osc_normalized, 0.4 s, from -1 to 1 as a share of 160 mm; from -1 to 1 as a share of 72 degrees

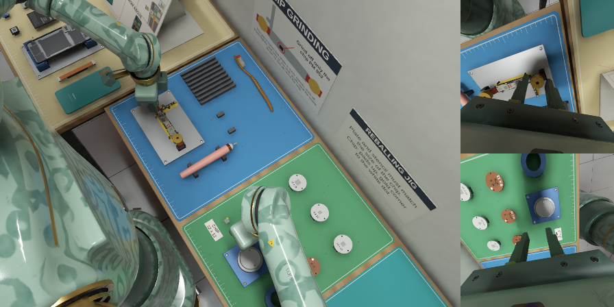R 348 -189 118, 1 0 -100, -100 0 -1, 34. L 331 241 51, -1 0 -100, 53 85 0, 33. Base. Camera 189 -283 990, 23 29 -93, 84 -55 3

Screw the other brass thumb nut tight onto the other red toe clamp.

[0.000, 0.000, 0.000, 0.000, 0.000, 0.000, 0.38, -0.001, -0.003, -0.004, 0.005, -0.004, 0.688, 0.39, 0.000, 0.000, 0.000]
